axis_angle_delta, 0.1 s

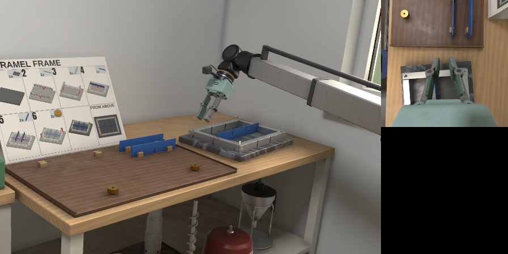R 967 9 116, -3 58 -81, 100 5 0, 21. Base. Camera -150 1242 521, 67 -70 -26, -70 -70 9

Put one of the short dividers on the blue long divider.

position: 1.1 7.7 -0.5; rotation: -0.25 0.20 -0.95 1.6
base: 0.0 0.0 0.0
